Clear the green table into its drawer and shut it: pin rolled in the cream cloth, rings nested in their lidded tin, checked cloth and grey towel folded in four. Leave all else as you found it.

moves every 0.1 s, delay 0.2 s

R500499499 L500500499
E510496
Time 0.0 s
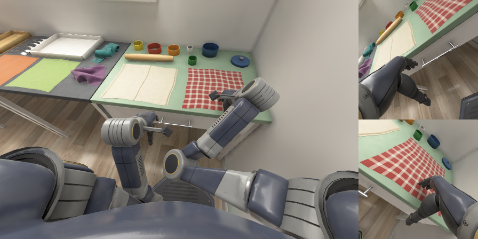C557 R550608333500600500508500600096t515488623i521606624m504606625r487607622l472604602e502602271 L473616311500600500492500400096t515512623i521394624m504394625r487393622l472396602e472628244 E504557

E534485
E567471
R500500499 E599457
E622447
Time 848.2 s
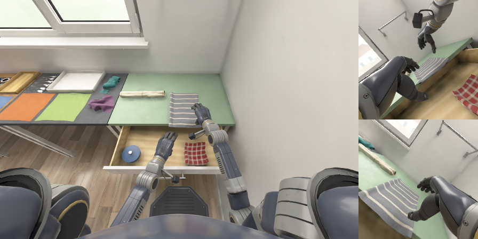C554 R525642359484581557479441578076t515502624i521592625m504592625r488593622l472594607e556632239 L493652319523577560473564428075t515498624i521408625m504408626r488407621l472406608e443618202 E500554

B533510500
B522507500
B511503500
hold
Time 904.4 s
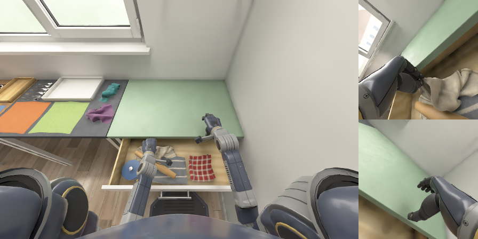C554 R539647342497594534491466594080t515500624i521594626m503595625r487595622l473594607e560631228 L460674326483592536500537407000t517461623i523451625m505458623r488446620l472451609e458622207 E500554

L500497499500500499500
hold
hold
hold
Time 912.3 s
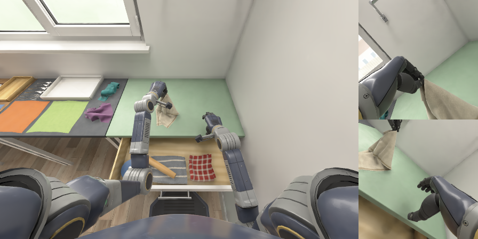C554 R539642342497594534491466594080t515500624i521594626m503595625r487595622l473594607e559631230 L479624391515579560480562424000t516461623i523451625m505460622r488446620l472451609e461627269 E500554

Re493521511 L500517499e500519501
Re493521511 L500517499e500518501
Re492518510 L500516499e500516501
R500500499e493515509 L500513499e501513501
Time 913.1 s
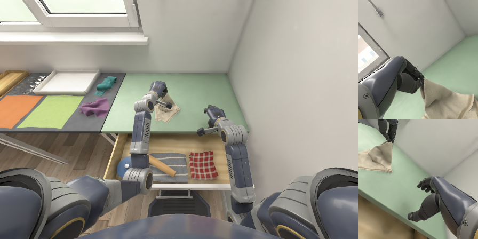C554 R539629342497594534491466594080t515500624i521594626m503595625r487595622l473594607e555632236 L479623391515579560480562424000t516461623i523451625m505460622r488446620l472451609e461627269 E500554

hold
hold
L500505503499500500500
L500510507
L500512510498499501500
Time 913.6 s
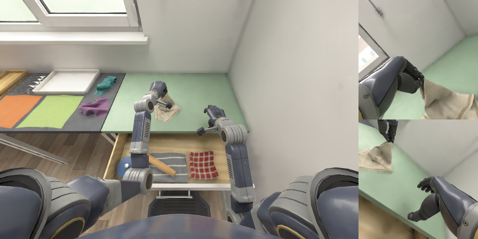C554 R539629342497594534491466594080t515500624i521594626m503595625r487595622l473594607e555632236 L479624392515579559480561423000t516461623i523451625m505460622r488446620l472451609e461627270 E500554

L500512510498499501500
L500512509498499500500
L500512509
L500512509498499501500
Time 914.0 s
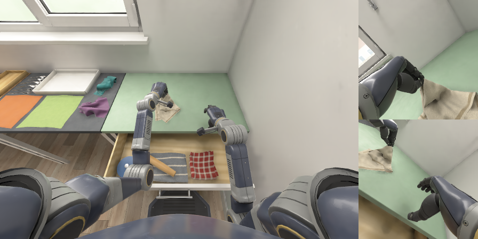C554 R539629342497594534491466594080t515500624i521594626m503595625r487595622l473594607e555632236 L479629396514581557480559422000t516461623i523451625m505460622r488446620l472451609e462626272 E500554

L500512509
L500511509498500500500
L500512509498500500500
L501512509498499501500
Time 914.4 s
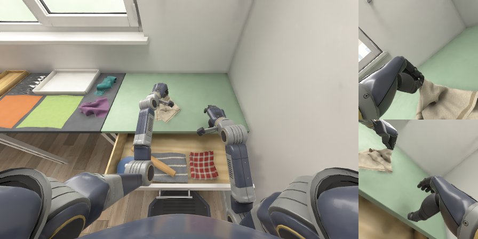C554 R539629342497594534491466594080t515500624i521594626m503595625r487595622l473594607e555632236 L479636401513583554480556419000t516461623i523451625m505460622r488446620l472451609e462624276 E500554

L501512509
L500512509499499500500
L499512509498499500500
L500512509
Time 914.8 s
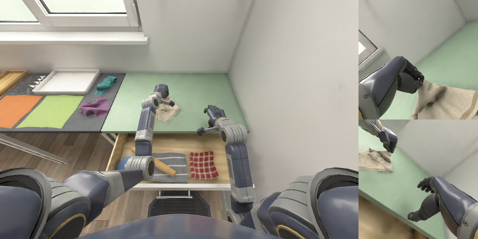C554 R539629342497594534491466594080t515500624i521594626m503595625r487595622l473594607e555632236 L480641405512584552481554418000t516461623i523451625m505460622r488446620l472451609e463622280 E500554

L501511510498500501500
L500512509498500501500
L500511509498499500500
L500507505499499500500
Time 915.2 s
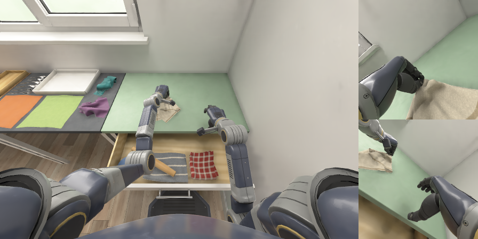C554 R539629342497594534491466594080t515500624i521594626m503595625r487595622l473594607e555632236 L480647409511586550481551416000t516461623i523451625m505460622r488446620l472451609e463619285 E500554

hold
hold
hold
hold
hold
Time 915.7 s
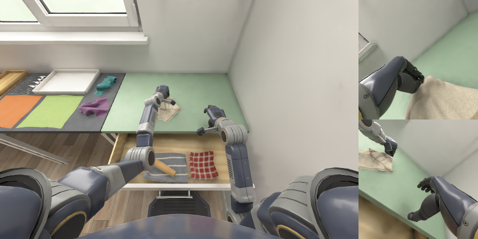C554 R539629342497594534491466594080t515500624i521594626m503595625r487595622l473594607e555632236 L480649411511587549481550415000t516461623i523451625m505460622r488446620l472451609e463618287 E500554

L500499499499500500500t501481492i496514494m500499500l500499500
L500498500498500500500t500489497i497506497m499494502r500499501l500496500
L500497500498500501500t499500501i498495500m499485504r500496501l500491500
L500498500498500501500t499502501i498494500m499489502r500498501l500493500
L501498500497500500500t500507501i499488500m499487502r500495500l500492500
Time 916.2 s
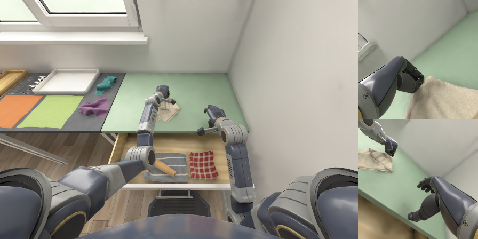C554 R539629342497594534491466594080t515500624i521594626m503595625r487595622l473594607e555632236 L480649411510588547481548414000t515461624i522449626m505455623r488444621l472447609e464617288 E500554

L500498500497500500500t500504501i499489500m500493501r500499500l500496500
L500498500498501501500t500507500i499491499m500490501r500495500l500493500
L500498500498500501500t500503500i500498500m500494501
L500497500497500500500t500505500i500498500m500494501r500495500l500494500
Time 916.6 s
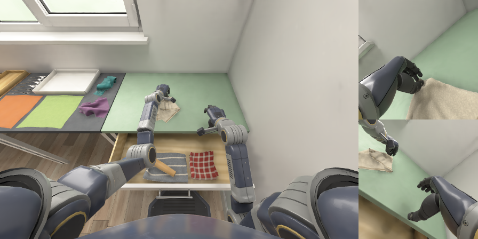C554 R539629342497594534491466594080t515500624i521594626m503595625r487595622l473594607e555632236 L480648411510589544481545413010t515465625i521438626m504443625r488441621l472440609e464616289 E500554

L500496499497500500500t500504500m500496500r500496500l500496500
L498494499498500501500t500505500i500497500m500496500r500496500l500496500
L499492499498500501500t500503500
L499491499498500500500t500504500i500496500m500496500r500496500l500496500
